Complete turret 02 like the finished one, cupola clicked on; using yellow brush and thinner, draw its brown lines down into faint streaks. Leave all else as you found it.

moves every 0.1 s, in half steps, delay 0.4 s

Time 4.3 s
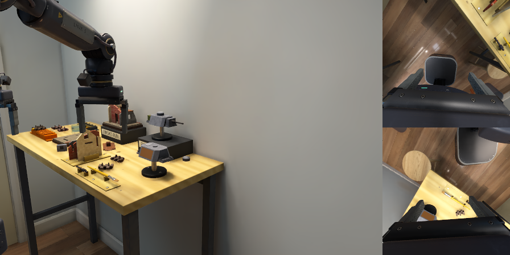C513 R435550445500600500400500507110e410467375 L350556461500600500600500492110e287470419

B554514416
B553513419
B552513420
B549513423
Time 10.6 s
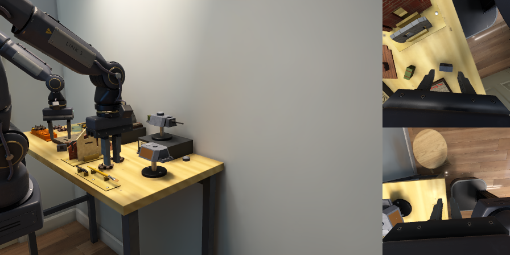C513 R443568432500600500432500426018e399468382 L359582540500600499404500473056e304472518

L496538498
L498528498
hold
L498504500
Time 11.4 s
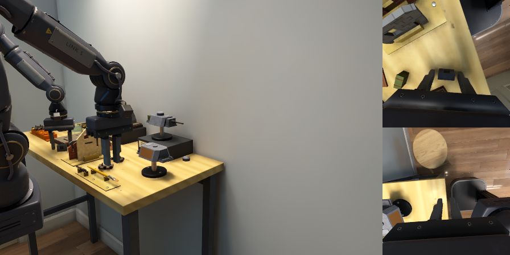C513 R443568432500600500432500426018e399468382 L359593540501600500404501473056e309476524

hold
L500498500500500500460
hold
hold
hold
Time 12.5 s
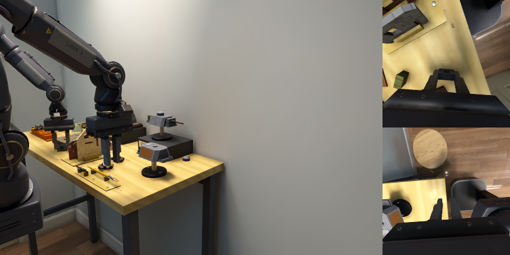C513 R443568432500600500432500426018e399468382 L359593540500600500404500473037e309476524

L556428469500490500500
L563420466500486500500
L565416464500486500500
L565420464500486500500
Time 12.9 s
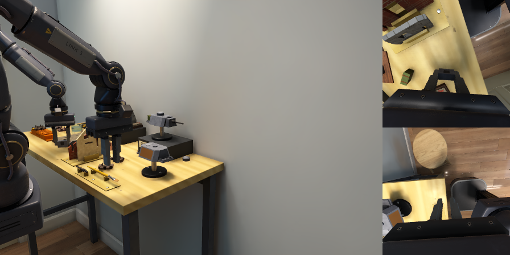C513 R443568431500600500432500426018e398468382 L362587538500600500405500470037e308474521

L569422463500486500500
L572426459498486500500
L578436458500486500500
L582448456500486500500
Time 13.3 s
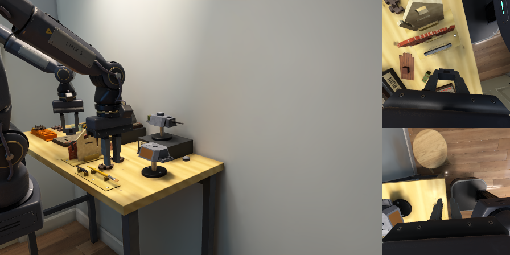C513 R443568431500600499432500426018e399468382 L375571532500600500408500462037e309472517

L589464453500486500500
L593476449500486498500
L593492449500486498500
L595502448500486498500
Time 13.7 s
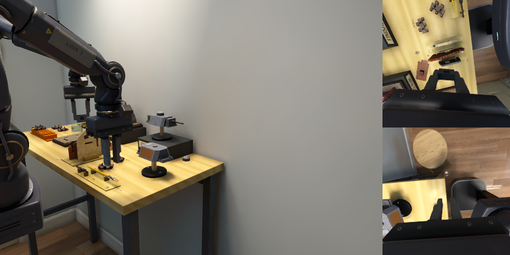C513 R443568431500600500432500426018e399468382 L388558525500600500411500453037e316471515

L595514450500486500500
L595522450500486498500
L591530451500486498500
L589536451500486498500
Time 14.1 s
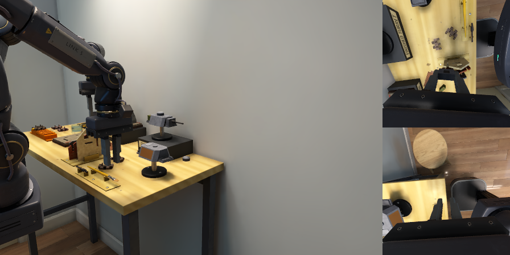C513 R443568431500600500432500426018e398468382 L407553515500600500417500445037e332474515

L587542455500486500500
L587548455500486498500
L578546458500488498500
L567540464500490498500
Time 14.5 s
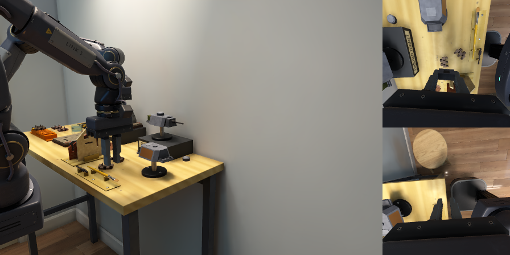C513 R443568431500600500432500426018e398468382 L427557505500600500423500437037e351481511

R496498499 L547528476500492498500
L530520484
L513506492500498498500
hold
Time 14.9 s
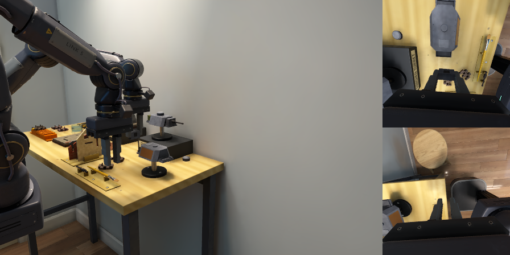C513 R443568431500600500432500426018e398468382 L445566496499600500429500430037e369493503

hold
hold
hold
hold
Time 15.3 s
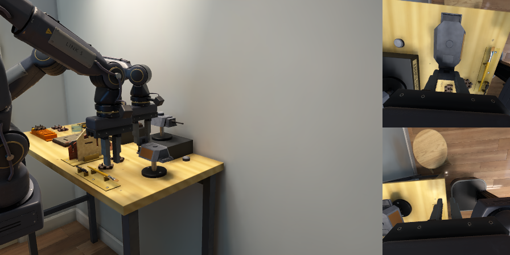C513 R443568431500600500432500426018e398468382 L453571492500600500432500427037e375500499

L496498501
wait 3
L502500496
L505504491
L505510491498500500500
L501516494
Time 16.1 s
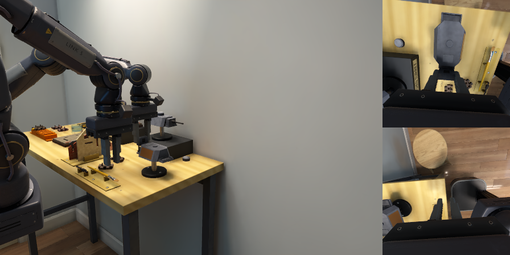C513 R443568431500600500432500426018e398468382 L453571492500600500432500427037e375500499

L498518500
L498520500
L498520500
L498522500
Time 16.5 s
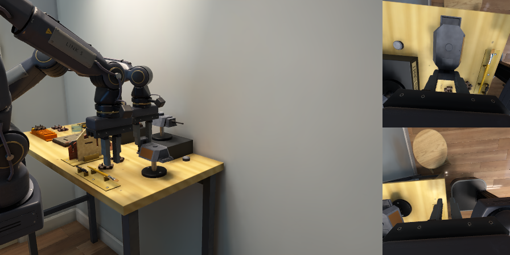C513 R443568431500600500432500426018e398468382 L454572491500600500432500427037e377501498

L496522499
L498524502
L498526502
hold
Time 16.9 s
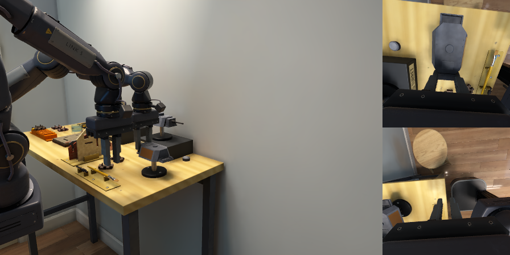C513 R443568431500600500432500426018e398468382 L454576491500600499432500427037e377502499

hold
L498520502
L496512501
L496504501
L496498501500500502514
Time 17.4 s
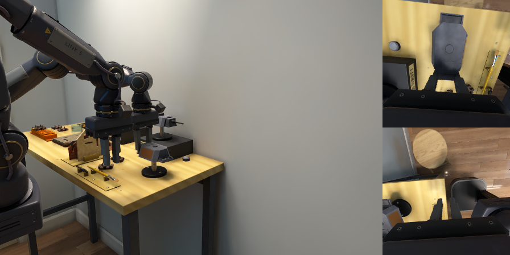C513 R442568431500600500432500426018e399468382 L454577491500600500432500427037e378503499

L496496499
L498496500
hold
hold
hold
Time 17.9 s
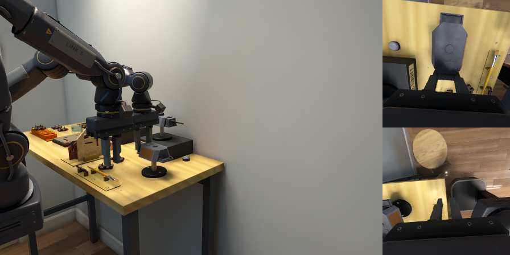C513 R443568431500600500432499426018e398468382 L454577491500600500432500427037e377503499

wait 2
R489502509 L496486499
R479506522 L496472501500500498506
R462512542 L489446507500498498500
R450518558 L478434517498494498500
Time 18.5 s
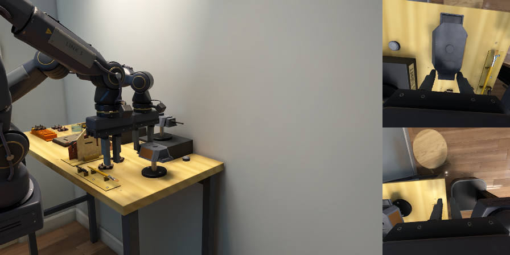C513 R443568431500600500432500426018e398468382 L454576491499600500432499427051e378503499

R436522572 L453440538497488494500
R429526582 L432462560495484491500
R426526585 L418474572495480491500
R427528583 L416478572493480491500
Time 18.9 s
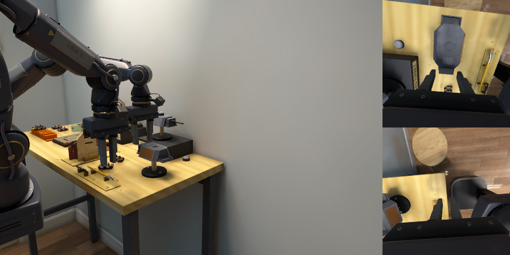C513 R439569436500600500432500426018e400468383 L453571491500600500432500426052e376500499

R429526582 L416480570493480491500
R429526584 L416480572493480491500
R433524578 L418480570495480491500
R443522567 L420480570495482491500
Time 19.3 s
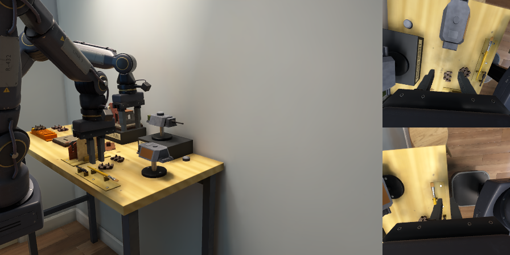C513 R424575453500600499432499426018e406467394 L440562504506600497442501419057e361488507

R457516549 L418484572495480489500
R474508531 L418494570493480489500
R486504514 L420508570495478489500
L423524569495478489500
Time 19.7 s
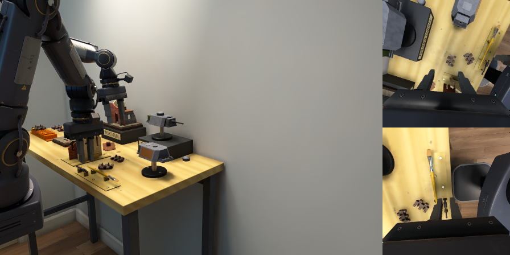C513 R410581470500600499432499426018e410467412 L423558518514599494454501411057e342479515

L427542565495478489500
L434556560497480490500
L439568555497480490500
L441574551497480490500
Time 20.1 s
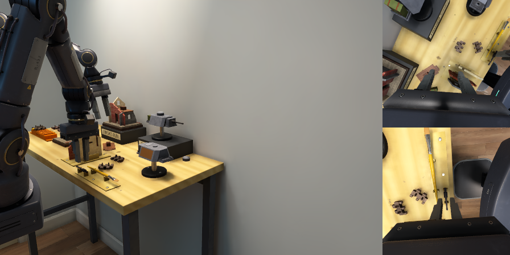C513 R405583476500600499432499426018e410468422 L406558533523597493468501405057e323474518

L445572547497482490500
L454562541499484492500
L466546530501488494500
L480528516501494496500
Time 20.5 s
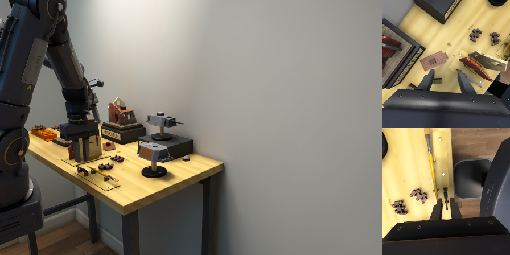C513 R405583476500600500432499426018e410468422 L393570545532595494482500402057e313474520

L491512507
L498502502
hold
hold
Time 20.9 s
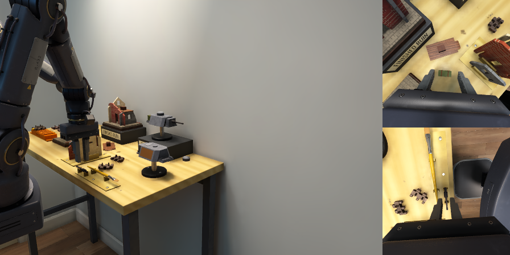C513 R405583476500600500432499426018e410468422 L385581553537593497492500400057e310477525

L498498498500498500500
R500500498e492498503
R500508498500502498500e493500511
R498518500 L500498498
R498530500
R498538498
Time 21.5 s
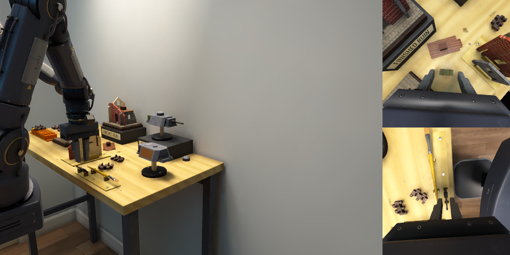C513 R405583476500600500432500426018e410468422 L384583554538593497493500400057e309478526

R498536498
R498530498
R500516498
hold
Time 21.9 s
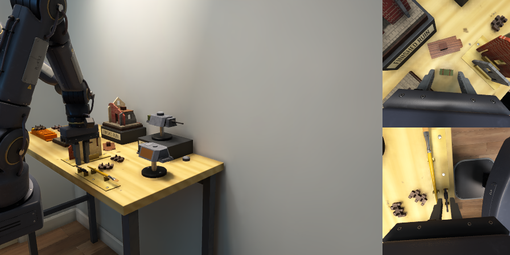C513 R405585476500600500432500427018e409468425 L384583554538593497494500400057e309478526

hold
R500500498500500500482
hold
hold
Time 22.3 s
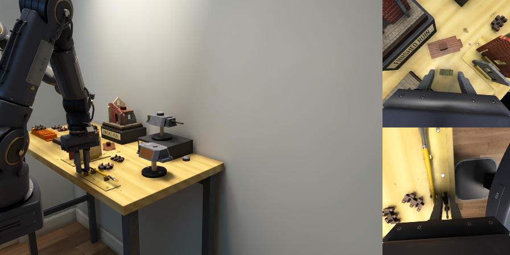C513 R405592476500600500432500427018e410470431 L384583554538593497493500400057e309478526

R498498498
hold
hold
hold
hold
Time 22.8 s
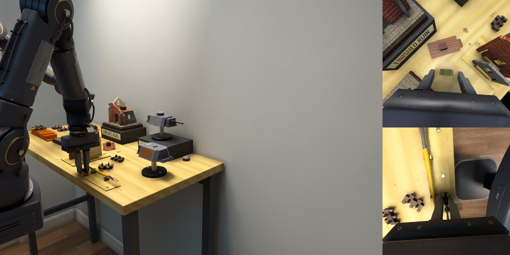C513 R405593476500600500432500427010e410470431 L384583554538593497493500400057e309478526

hold
hold
R502500498
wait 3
R498488498
R500474500
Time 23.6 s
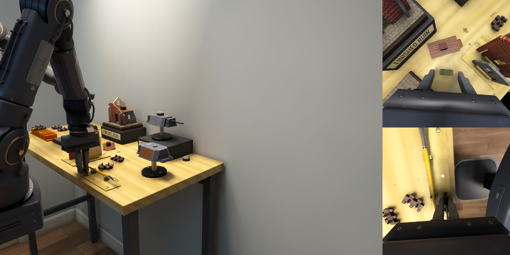C513 R405592476500600500432500427010e410470431 L384583554538593497493500400057e309478526

R509454505
R525442513
R553454527
R577472540
R593486548
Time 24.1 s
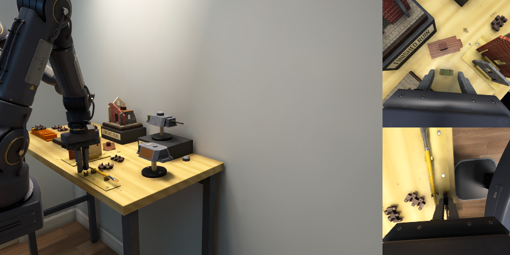C513 R405589476500600500432500427010e410469429 L384583554538593497493500400057e309478526

R594486550
R593486548
R589486548500500498500
R583486545
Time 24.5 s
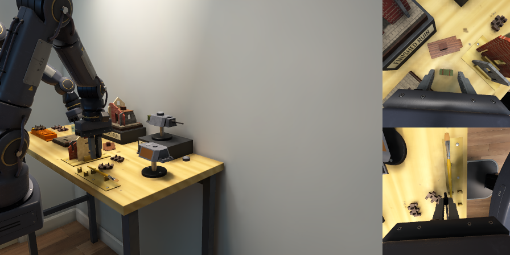C513 R417581483500600499432500427010e412469425 L384583554538593497493500400057e309478526

R572488537
R551490527500500498500
R532492516
R513496508
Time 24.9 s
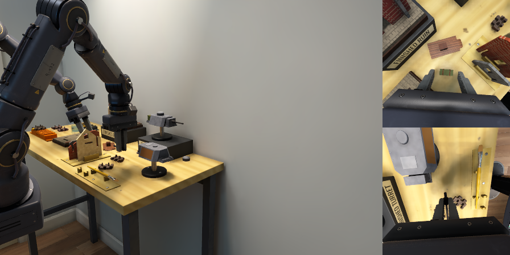C513 R436578493500600499432499427010e419474431 L384583554538593497493500400057e309477526

hold
R500498498
hold
hold
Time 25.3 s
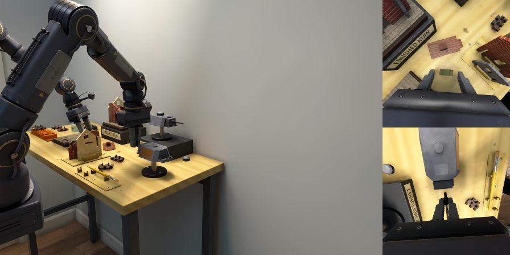C513 R446577499501600499432500427010e423478436 L384583554538593497493500400057e309477526

hold
R503500494
R507500489
R512500483
R514498484
R516498484
R514498484
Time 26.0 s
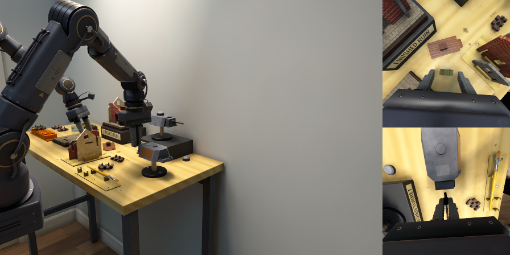C513 R446576499501600499432500427010e423478436 L384583554538593497493500400057e309477526

R516500482
R517502480
R514500484
hold
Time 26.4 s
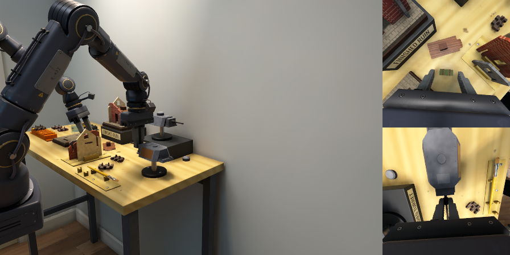C513 R449576496501600499432500427010e424477434 L384583554538593497493500400057e309477526

hold
hold
R505502493
R502502496
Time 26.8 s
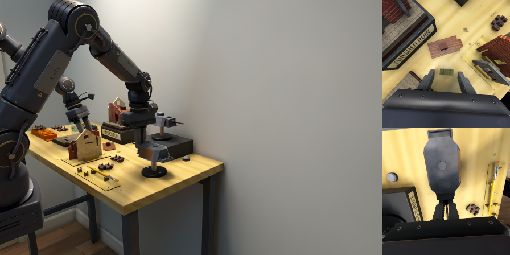C513 R451576494500600500432500427010e425477432 L383583554538593497494500400057e309477526

R498502500
R496502501498500498514
R494502501
hold
hold
